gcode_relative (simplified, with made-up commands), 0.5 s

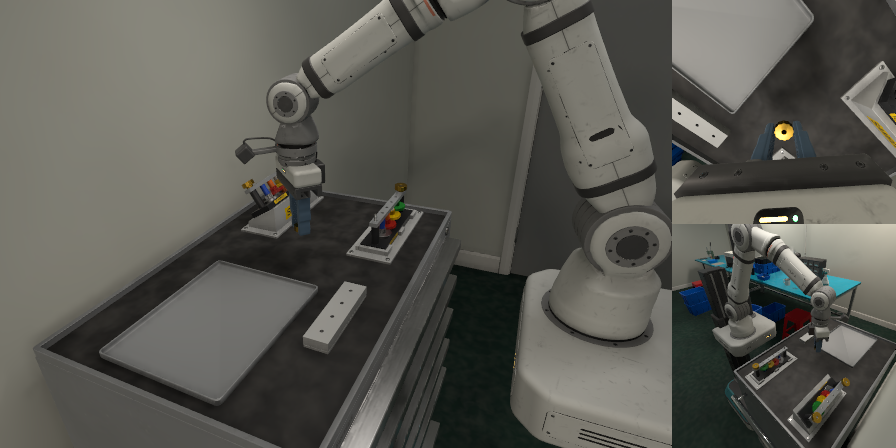R 563 81 83, 1 0 -100, 72 -69 0, 26. Base. Camera 207 726 457, 36 -81 -46, -92 -40 -2

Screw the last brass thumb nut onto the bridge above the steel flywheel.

G91 G1 X-41.0 Y-33.4 Z10.3 A0.0 B0.1 C19.4 S0.0
